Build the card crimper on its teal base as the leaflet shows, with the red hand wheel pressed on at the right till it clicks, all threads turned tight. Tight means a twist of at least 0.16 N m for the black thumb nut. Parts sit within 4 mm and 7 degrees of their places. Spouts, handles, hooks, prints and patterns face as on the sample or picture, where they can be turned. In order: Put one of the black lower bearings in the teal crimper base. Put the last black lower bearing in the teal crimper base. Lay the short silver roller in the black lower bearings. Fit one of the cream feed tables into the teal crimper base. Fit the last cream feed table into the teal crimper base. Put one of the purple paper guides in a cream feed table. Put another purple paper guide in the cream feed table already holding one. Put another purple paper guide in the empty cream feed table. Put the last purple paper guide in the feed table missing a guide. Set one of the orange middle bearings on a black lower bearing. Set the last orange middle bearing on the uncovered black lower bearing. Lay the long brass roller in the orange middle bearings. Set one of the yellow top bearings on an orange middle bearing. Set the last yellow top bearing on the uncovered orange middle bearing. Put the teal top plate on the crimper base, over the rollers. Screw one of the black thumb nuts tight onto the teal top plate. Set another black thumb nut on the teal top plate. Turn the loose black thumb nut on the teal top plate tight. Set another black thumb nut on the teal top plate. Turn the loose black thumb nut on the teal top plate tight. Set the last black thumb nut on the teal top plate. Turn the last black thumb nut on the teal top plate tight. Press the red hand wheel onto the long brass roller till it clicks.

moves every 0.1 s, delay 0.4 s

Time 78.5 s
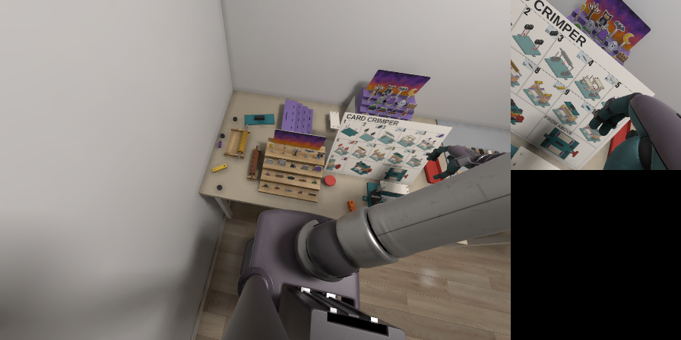C564 R658651325501600499520500598058t515510624i524583625m506583625r490540566l479539560e592542275

B537454500
B540451500
B541450500
B539451500
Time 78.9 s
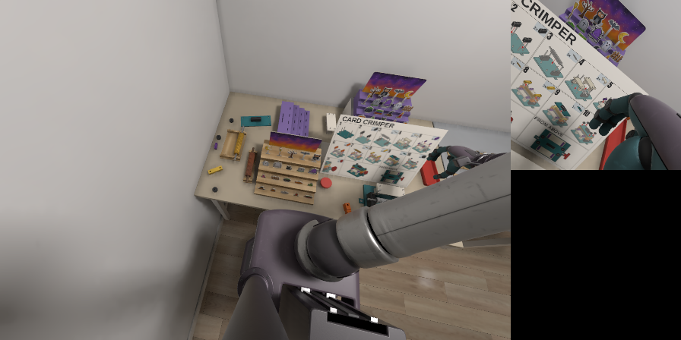C564 R658650325501600500520500598058t515510624i524583625m506583625r490540566l479539560e593542275

B536454500
B532459500
B526467500
R497498499 B519477500
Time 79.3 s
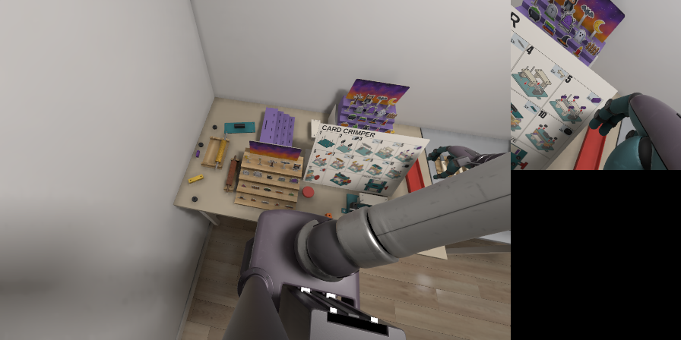C564 R657651325501600499519500598058t515510624i524583625m506583625r490540566l479539560e592542274

B510488500
hold
hold
hold
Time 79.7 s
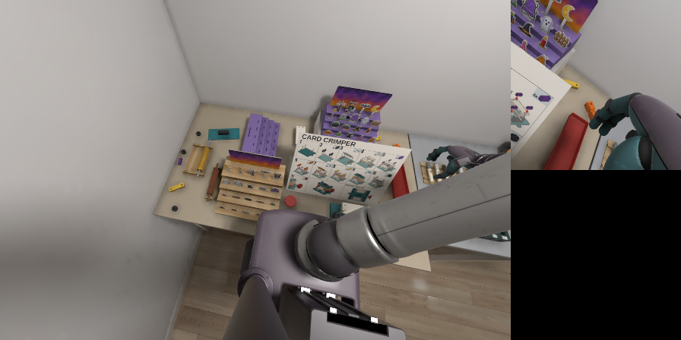C564 R657651325501600499519501598058t515510624i524583625m506583625r490540566l479539560e591542274

hold
hold
hold
hold
